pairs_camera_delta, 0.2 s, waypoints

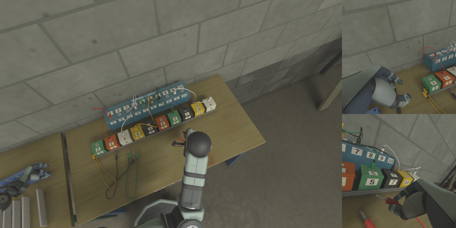R 92 117 1103, -23 6 97, 47 -87 16, 3, tips 13 28 104, 13 50 105, 6 36 55, -8 35 49. L -581 265 848, 55 10 83, 51 75 -42, 15, tips 13 -20 104, 13 -59 105, 5 -36 62, -8 -34 56. Base. Camera 1915, -6 -46 -89

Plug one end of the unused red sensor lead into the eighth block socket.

R: position x=-12 y=-7 z=-17 rotation rx=-0.4 ry=+4.4 rz=-9.0 grip=-3 thumb thumb_x=+1 thumb_y=+7 thumb_z=-2 index index_x=+1 index_y=-7 index_z=-2 middle middle_x=+0 middle_y=+0 middle_z=+0 ring ring_x=+0 ring_y=+0 ring_z=+0 | L: grip=+1 thumb thumb_x=+0 thumb_y=+0 thumb_z=+0 index index_x=+0 index_y=+0 index_z=+0 middle middle_x=+0 middle_y=+0 middle_z=+0 ring ring_x=+0 ring_y=+0 ring_z=+0 | base forward=+0 left=+0 turn_left=+0.0
